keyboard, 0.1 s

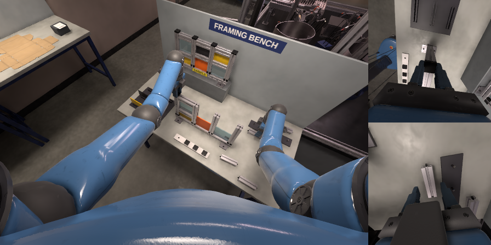R 474 851 434, 0 100 0, 53 -1 85, 54. L -39 660 582, 0 100 0, 55 0 83, 29. Base. Camera 910, 0 86 50, 100 0 0

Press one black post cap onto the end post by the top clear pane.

R> f11 w1 L> r3 z16
